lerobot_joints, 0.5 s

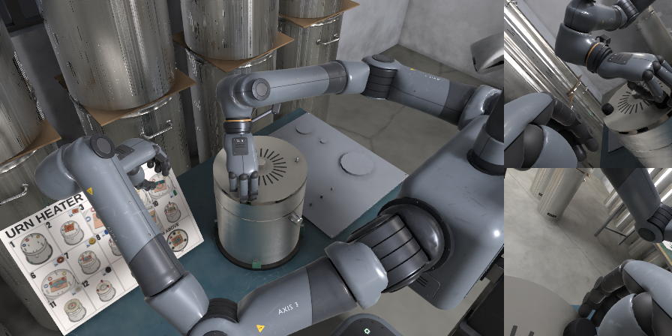R joints 88 14 -61 78 117 -83 -62, 430 200 286, 1 1 -100, -79 61 0, 31, tips 17 20 124, 25 67 124, 6 68 124, -13 40 66. L joints 26 63 17 92 115 -99 -47, 523 368 372, 10 -33 -94, -26 90 -35, 20, tips 17 -29 123, 25 -65 125, 6 -65 124, -14 -66 121. Torso joints 624. Base. Camera -51 625 991, 52 -48 -70, -67 -74 0
{"right_j1.pos": 87.8, "right_j2.pos": 13.8, "right_j3.pos": -60.6, "right_j4.pos": 77.7, "right_j5.pos": 116.7, "right_j6.pos": -83.0, "right_j7.pos": -61.8, "right_grip.pos": 32, "right_thumb_x.pos": 17.2, "right_thumb_y.pos": 20.2, "right_thumb_z.pos": 123.5, "right_index_x.pos": 25.4, "right_index_y.pos": 67.1, "right_index_z.pos": 124.0, "right_middle_x.pos": 5.6, "right_middle_y.pos": 68.1, "right_middle_z.pos": 123.8, "right_ring_x.pos": -13.1, "right_ring_y.pos": 40.3, "right_ring_z.pos": 66.0, "left_j1.pos": 25.7, "left_j2.pos": 62.9, "left_j3.pos": 16.7, "left_j4.pos": 92.1, "left_j5.pos": 115.4, "left_j6.pos": -98.9, "left_j7.pos": -47.5, "left_grip.pos": 21, "left_thumb_x.pos": 16.8, "left_thumb_y.pos": -28.5, "left_thumb_z.pos": 123.3, "left_index_x.pos": 25.1, "left_index_y.pos": -64.9, "left_index_z.pos": 124.9, "left_middle_x.pos": 5.6, "left_middle_y.pos": -64.5, "left_middle_z.pos": 124.4, "left_ring_x.pos": -14.2, "left_ring_y.pos": -65.5, "left_ring_z.pos": 121.1, "t1.pos": 624.2, "forward.pos": 0.0, "left.pos": 0.0, "turn_left.pos": 0.0}

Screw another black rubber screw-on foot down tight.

{"right_j1.pos": 87.9, "right_j2.pos": 21.5, "right_j3.pos": -64.4, "right_j4.pos": 90.1, "right_j5.pos": 111.9, "right_j6.pos": -69.4, "right_j7.pos": -40.2, "right_grip.pos": 11, "right_thumb_x.pos": 18.0, "right_thumb_y.pos": 34.1, "right_thumb_z.pos": 121.7, "right_index_x.pos": 25.3, "right_index_y.pos": 63.2, "right_index_z.pos": 123.9, "right_middle_x.pos": 5.6, "right_middle_y.pos": 66.5, "right_middle_z.pos": 123.5, "right_ring_x.pos": -13.2, "right_ring_y.pos": 40.4, "right_ring_z.pos": 61.3, "left_j1.pos": 25.8, "left_j2.pos": 63.1, "left_j3.pos": 16.9, "left_j4.pos": 92.4, "left_j5.pos": 115.7, "left_j6.pos": -99.0, "left_j7.pos": -47.0, "left_grip.pos": 21, "left_thumb_x.pos": 16.6, "left_thumb_y.pos": -27.7, "left_thumb_z.pos": 123.8, "left_index_x.pos": 24.7, "left_index_y.pos": -64.8, "left_index_z.pos": 125.1, "left_middle_x.pos": 5.6, "left_middle_y.pos": -64.7, "left_middle_z.pos": 124.5, "left_ring_x.pos": -14.6, "left_ring_y.pos": -65.4, "left_ring_z.pos": 121.2, "t1.pos": 621.5, "forward.pos": 0.0, "left.pos": 0.0, "turn_left.pos": 0.0}
